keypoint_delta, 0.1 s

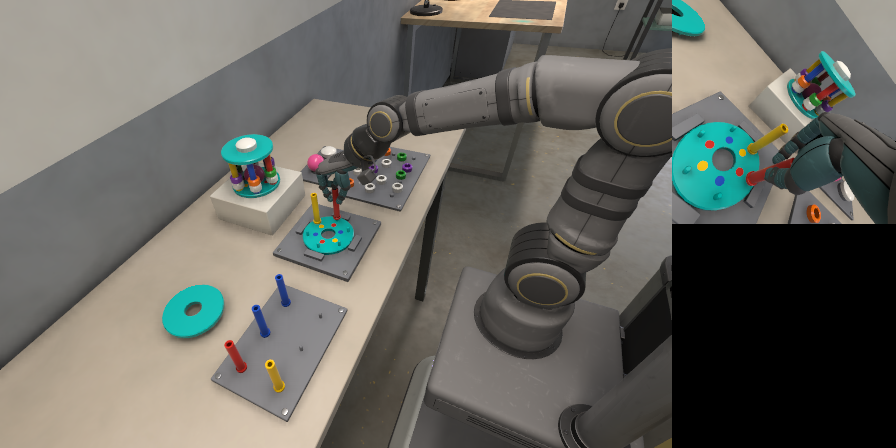R -36 460 566, -3 100 2, -89 -3 45, 1, tips 13 28 104, 14 47 106, 5 36 59. Base. Camera 545, -5 68 73, 100 7 0

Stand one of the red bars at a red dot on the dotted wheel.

R499505500497499502505499498t500502500i500498500m500500500 B500500500
